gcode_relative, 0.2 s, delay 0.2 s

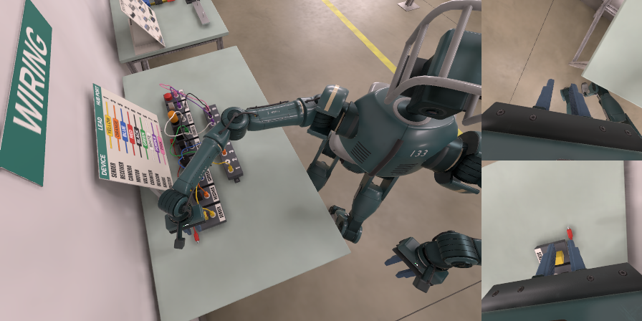R 580 -446 950, 9 11 -99, 72 -69 -1, 24. L 388 157 954, 20 -10 -98, -45 -89 0, 30. Base. Camera 630 -198 1740, -39 -26 -88, -48 88 -5

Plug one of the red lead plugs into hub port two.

T1 G91 G1 X1.7 Y-4.7 Z-13.0 A-0.7 B0.2 C0.4 S23.9
T2 G91 G1 X-0.5 Y1.0 Z-0.2 A0.6 B0.4 C-0.9 S29.9
